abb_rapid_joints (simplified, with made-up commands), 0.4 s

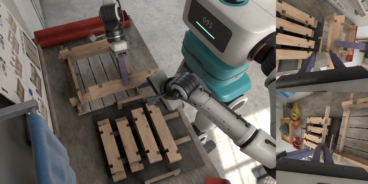R joints 112 45 -113 112 -65 46 66, 446 -55 996, 10 55 -83, -15 -82 -56, 11. L joints 86 48 -82 122 93 -62 -95, 402 35 994, 11 -55 -83, 16 -81 56, 62. Torso joints 365. Base. Camera 658 411 1709, -27 -47 -84, -87 49 1
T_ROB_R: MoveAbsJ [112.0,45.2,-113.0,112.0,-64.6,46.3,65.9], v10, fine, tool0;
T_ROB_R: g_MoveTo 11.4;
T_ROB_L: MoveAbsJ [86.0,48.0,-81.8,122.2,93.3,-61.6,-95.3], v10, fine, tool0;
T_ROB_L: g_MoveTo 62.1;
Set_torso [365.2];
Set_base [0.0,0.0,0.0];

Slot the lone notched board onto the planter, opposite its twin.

T_ROB_R: MoveAbsJ [117.2,36.1,-114.4,102.0,-62.9,62.5,66.3], v150, fine, tool0;
T_ROB_R: g_MoveTo 0.4;
T_ROB_L: MoveAbsJ [91.2,43.0,-88.4,127.1,81.0,-71.8,-59.2], v150, fine, tool0;
Set_base [-0.2,0.0,0.0];
